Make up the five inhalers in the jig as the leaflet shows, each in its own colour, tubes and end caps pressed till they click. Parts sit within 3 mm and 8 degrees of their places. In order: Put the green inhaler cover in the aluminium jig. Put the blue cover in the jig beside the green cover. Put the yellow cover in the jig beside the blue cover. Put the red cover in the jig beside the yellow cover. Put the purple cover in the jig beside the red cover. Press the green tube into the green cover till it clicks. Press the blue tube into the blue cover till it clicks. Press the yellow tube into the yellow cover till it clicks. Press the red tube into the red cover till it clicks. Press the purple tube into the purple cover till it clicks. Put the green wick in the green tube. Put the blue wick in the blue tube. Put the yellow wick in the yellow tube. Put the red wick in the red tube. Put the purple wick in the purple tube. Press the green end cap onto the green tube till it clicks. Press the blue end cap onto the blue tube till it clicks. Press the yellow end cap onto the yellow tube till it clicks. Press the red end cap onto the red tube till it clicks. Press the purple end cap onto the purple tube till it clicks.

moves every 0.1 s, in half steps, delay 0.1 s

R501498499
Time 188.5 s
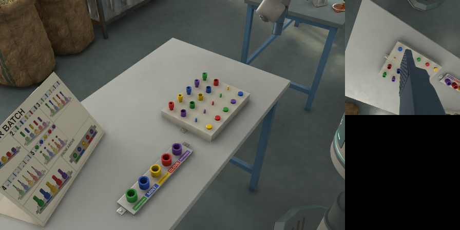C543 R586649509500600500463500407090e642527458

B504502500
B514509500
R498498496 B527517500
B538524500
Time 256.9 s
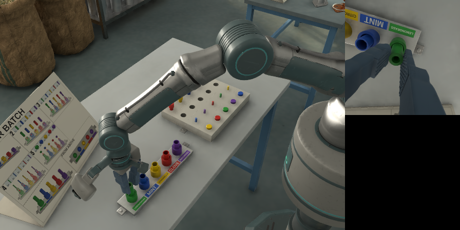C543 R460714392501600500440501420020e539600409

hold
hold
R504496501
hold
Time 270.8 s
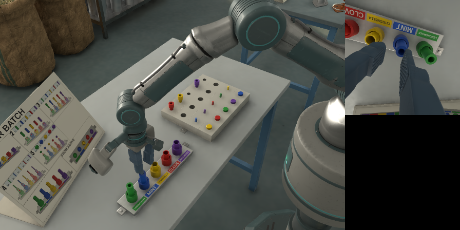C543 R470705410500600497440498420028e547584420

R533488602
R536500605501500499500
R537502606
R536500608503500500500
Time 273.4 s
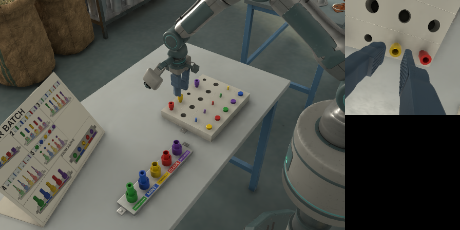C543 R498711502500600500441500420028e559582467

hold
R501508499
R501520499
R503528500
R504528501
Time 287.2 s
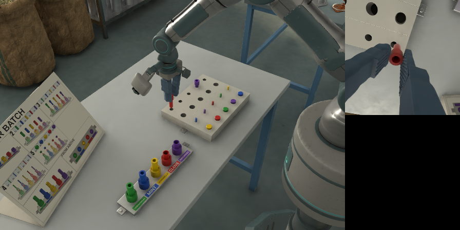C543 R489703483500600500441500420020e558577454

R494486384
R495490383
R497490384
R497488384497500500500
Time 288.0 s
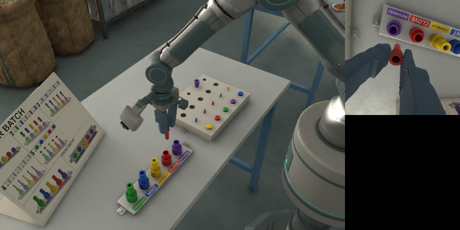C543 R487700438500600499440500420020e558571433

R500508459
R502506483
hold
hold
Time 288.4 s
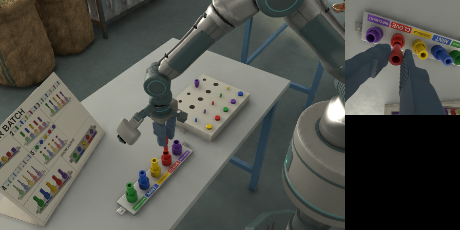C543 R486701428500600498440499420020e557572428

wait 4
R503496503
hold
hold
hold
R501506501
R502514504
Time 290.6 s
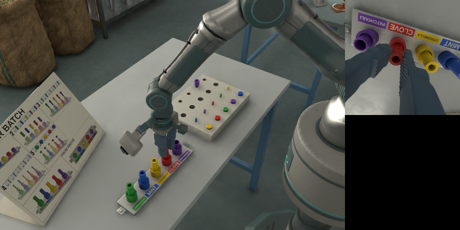C543 R486715428500600498440498420020e550579429

hold
hold
R504502501
R504492501
R504490501
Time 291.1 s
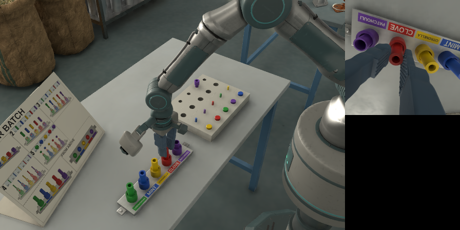C543 R486714429500600498440498420020e550579429

hold
hold
hold
R503500500
R503504500500500500510
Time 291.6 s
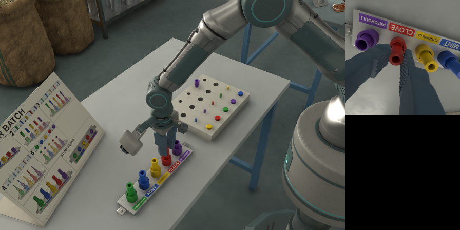C543 R486714429500600498440498420020e551579429

R503502500500500500508
hold
hold
hold
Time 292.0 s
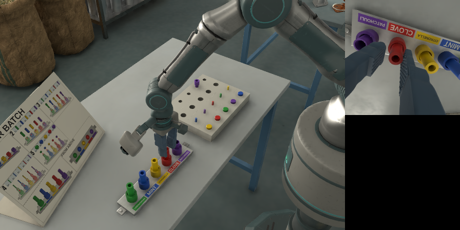C543 R486714428500600498440498420028e551579429

hold
R503478500
R502458504
R509448531
R520454563
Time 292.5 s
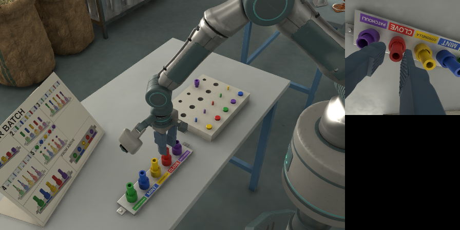C543 R486709429500600498440498420028e554575430

R529470588
R534488601501500499500
R534498607
R534500607
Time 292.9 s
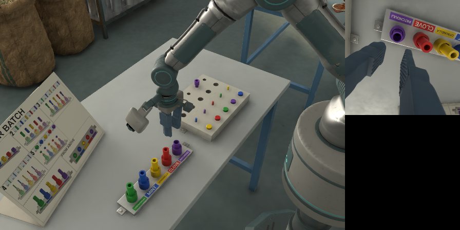C543 R491704445500600498440498420028e558572437

R536502608
R536502608
R536502608503500500500
R536502605
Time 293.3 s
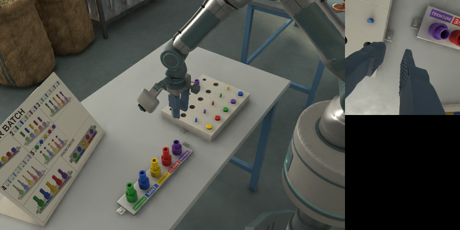C543 R499705471500600498440498420028e562572452

R536502605
R536502605503500500500
R534502607
R533500605
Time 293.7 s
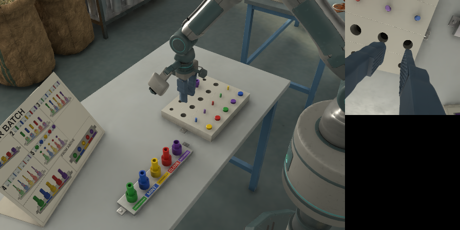C543 R506706493500600498441499420028e565574464

R534502604
R535504602
R531506595503500500500
R526510580
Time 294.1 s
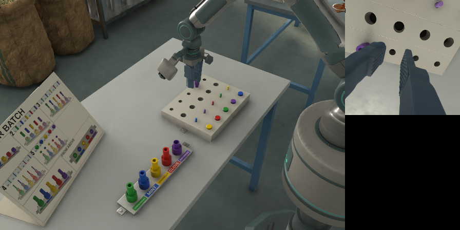C543 R513707516500600498441499420028e568578475

R519514556
R512516531
R505508513
hold
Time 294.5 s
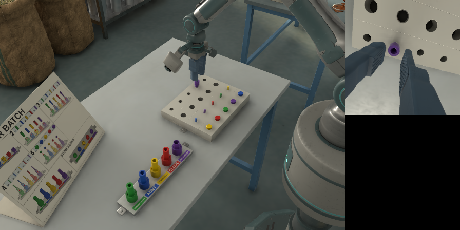C543 R516711527500600499441499420028e569582480

hold
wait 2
R501498496
R500498494
hold
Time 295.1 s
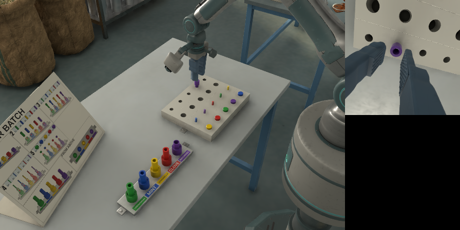C543 R516711527500600499441499420028e569582480

hold
hold
R503508497
R503518497
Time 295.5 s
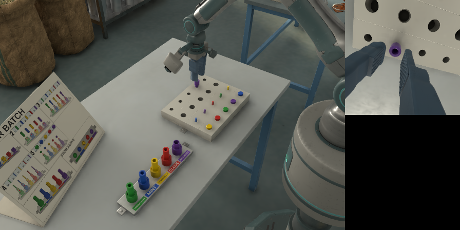C543 R516712527500600499441500420028e569582480

R503528497
R503528500
R503520500
R503508500
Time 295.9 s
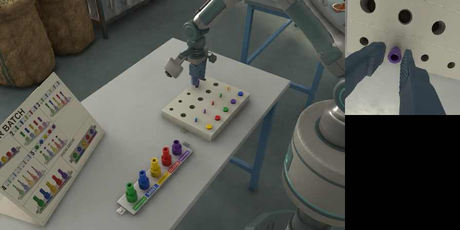C543 R516718527500600499441499420028e567585482

R503500500
hold
hold
R500498497501500499482
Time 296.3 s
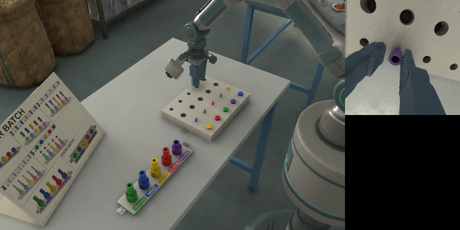C543 R516718527500600499441499420028e567586483

hold
hold
hold
hold
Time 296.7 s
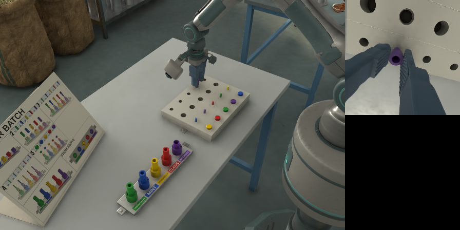C543 R516718527501600500441500420020e567586482

hold
R503482497
R501466496
R500442494
R498430487
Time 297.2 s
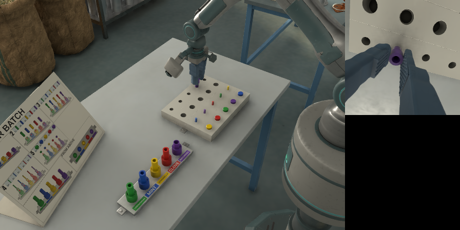C543 R516714527500600500441500420020e569582480

R492434456
R484450424
R476470403
R476484397497500500500
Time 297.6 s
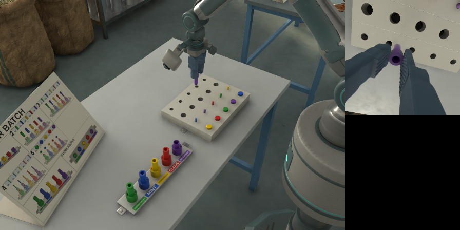C543 R514702516500600501441501420020e570573470

R477492396
R476494397
R476494395
R476494395
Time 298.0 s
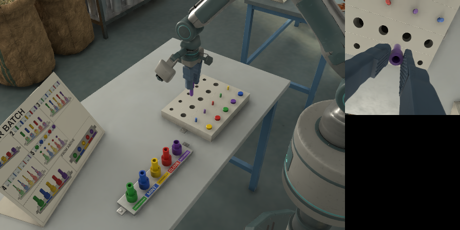C543 R509701497501600500440500420020e569570462

R476494395
R476494397497500500500
R477494396
R477494396
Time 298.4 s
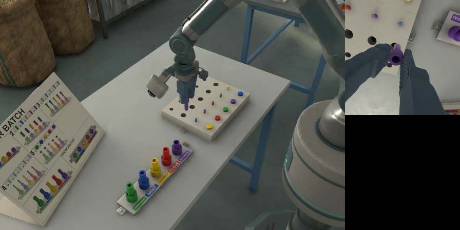C543 R504700475501600500440500420020e566568451

R477494396
R477496399496500502500
R479498409
R482502420
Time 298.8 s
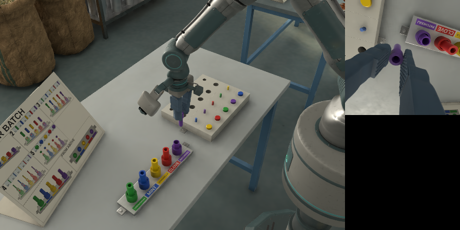C543 R498699451501600498440499420020e564567438

R488506442
R493510463
hold
R500500497
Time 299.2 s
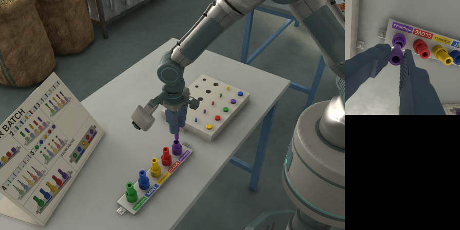C543 R495701440501600498440499420020e561568434

hold
hold
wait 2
R504498504
hold
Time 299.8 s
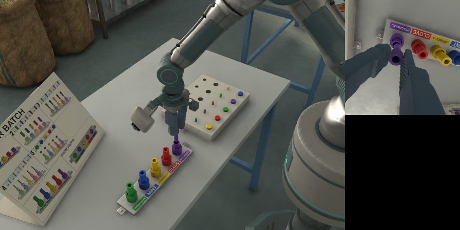C543 R495701440500600498440498420020e561568434

hold
hold
R501504501
R500512503501500499500
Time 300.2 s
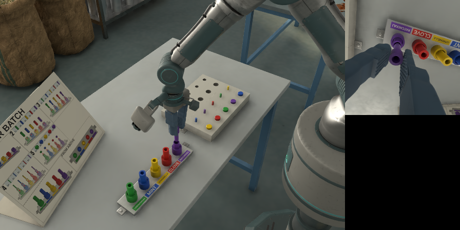C543 R495701440500600498441498420020e562568435

R500518503
R501520501
R504530501
R504538501
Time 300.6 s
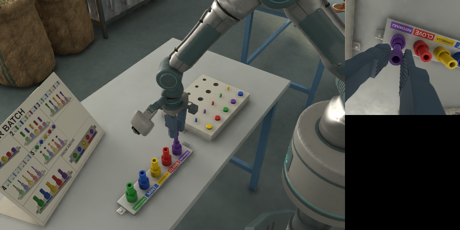C543 R495706441501600498440499420020e559570435

R503538500
R503532500
R503520500
R503512500
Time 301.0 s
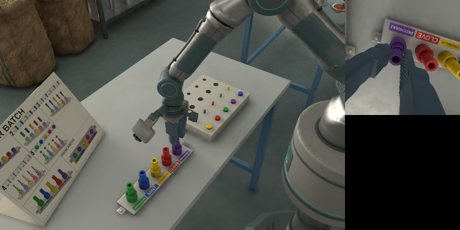C543 R495714441501600498441499420020e554575435

R503508500
R503512500
R503514500
R503516500
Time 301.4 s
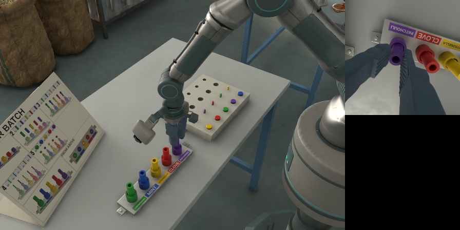C543 R495715441501600499440499420020e554576435

hold
hold
R504502501
R504492501
R504490501
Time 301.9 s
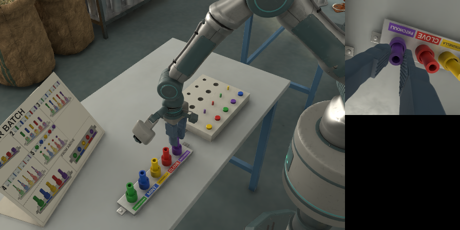C543 R495714441501600498441499420020e554576435

hold
hold
hold
R503500500
R503502500500500500510
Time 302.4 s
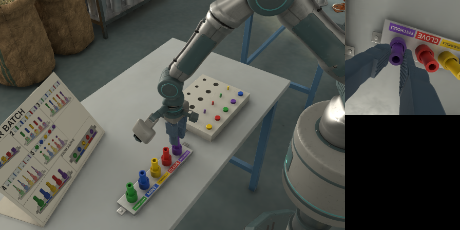C543 R495714441501600498440499420020e554575435

R501502501500500500508
hold
hold
hold
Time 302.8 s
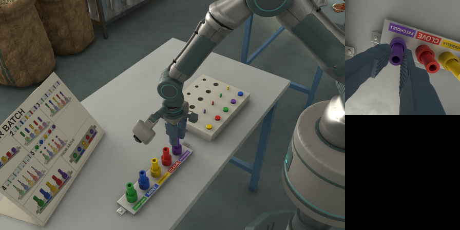C543 R495714441501600498440499420020e554575435

hold
R503498500
hold
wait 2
R501478499
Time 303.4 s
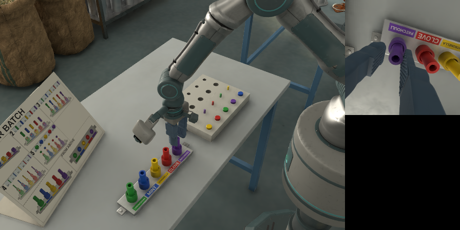C543 R495715441501600498440499420028e554575435

R503460503500500500488
R518450522
R534456549
R549474571
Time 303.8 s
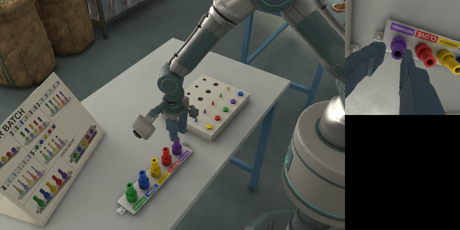C543 R497707443501600498441499420022e560570437

R556492583501500501500
R561504587
R561506587
R559506586
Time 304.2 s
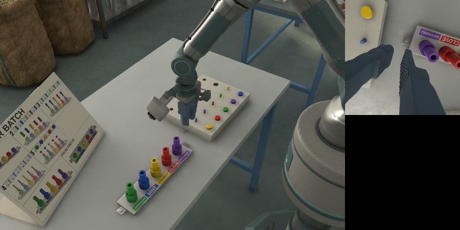C543 R507706458500600498441499420016e565567444

R559506586
R559506586
R560508585
R559508586504500498500
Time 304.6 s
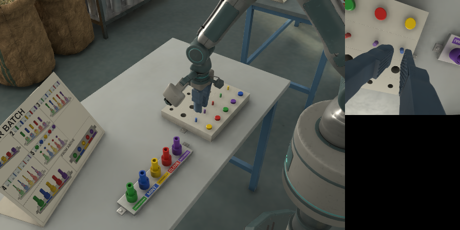C543 R520708479500600498441498420016e571566457

R559506586
R558506585
R559510583
R553512575
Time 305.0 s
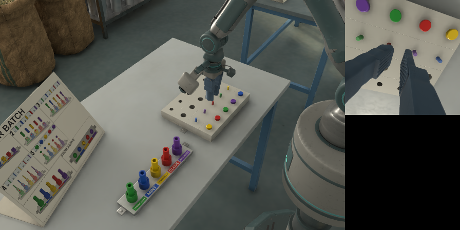C543 R531709495500600499441499420016e576566465

R546514565503502500500
R531518546
R518518525
R507510510
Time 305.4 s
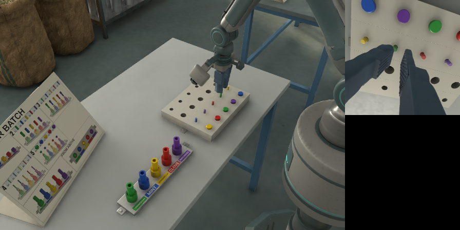C543 R540713509500600499440499420016e579569474

R503502500
hold
hold
hold
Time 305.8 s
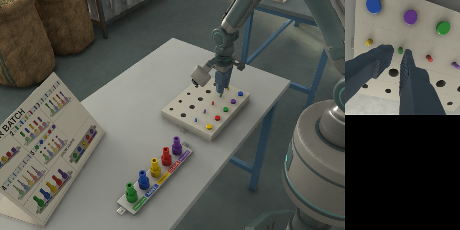C543 R541715511500600500440500420016e579570475

hold
R500498494
hold
hold
hold
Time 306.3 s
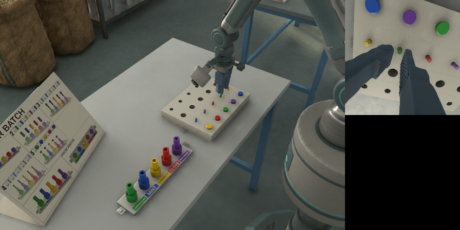C543 R541715510500600500440500420016e579570475

R501508496
R501520496
R501530499
R501530501
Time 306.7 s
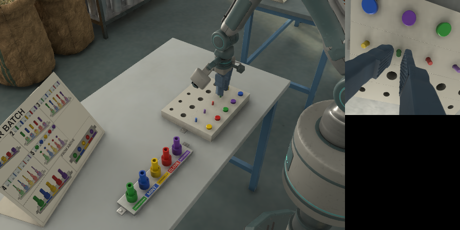C543 R541719510500600500440500420016e577572476

R503522500
R503510500
hold
hold
